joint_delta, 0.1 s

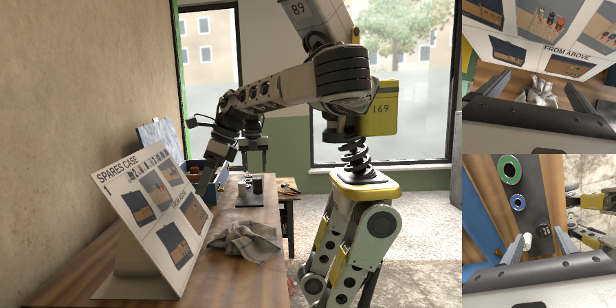R joints 91 48 -105 133 -100 79 -1, 305 -150 105, 0 -1 -100, -100 5 0, 61. L joints 116 70 -121 127 72 -65 57, 431 276 181, 42 -2 -91, -5 -100 0, 110. Torso joints 442. Base. Camera 310 1045 403, 7 -98 -19, -100 -5 -6

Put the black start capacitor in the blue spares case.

R491482500510491500530500 B500500500
